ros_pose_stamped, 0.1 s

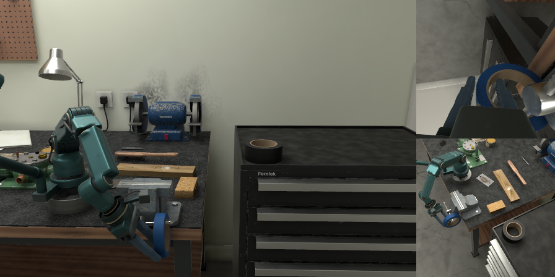R 318 -221 -3, 51 29 -81, -9 95 29, 33. Camera 521 -980 511, -9 96 -28, 100 10 0
pose: {position: {x: 0.3180, y: -0.2210, z: -0.0027}, orientation: {x: -0.002, y: 0.951, z: 0.153, w: 0.268}}
gripper: {position: 0.0328}

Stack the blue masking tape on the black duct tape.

pose: {position: {x: 0.3179, y: -0.2210, z: -0.0026}, orientation: {x: -0.002, y: 0.951, z: 0.153, w: 0.268}}
gripper: {position: 0.0000}
